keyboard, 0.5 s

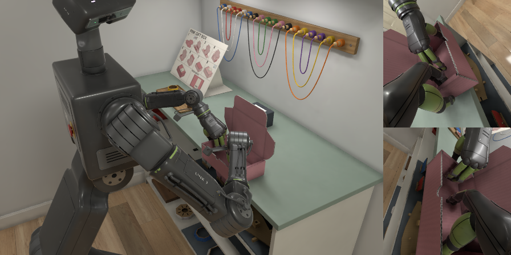R 144 780 1014, 17 98 5, -9 -3 99, 96, tips 15 -14 121, 24 102 125, 6 106 125, -10 40 66, -21 39 59. L 84 767 1136, 20 97 13, -58 1 82, 6, tips 14 -34 124, 23 -55 124, 7 -56 124, -10 -44 54, -22 -42 50. Base. Camera 1614, -1 51 86, 100 2 0

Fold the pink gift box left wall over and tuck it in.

R> d2 f1 w1 x8 L> d2 r17 s1 x1 thumb -2 11 3 index 0 -2 0 middle 0 -3 1 ring 0 0 -1
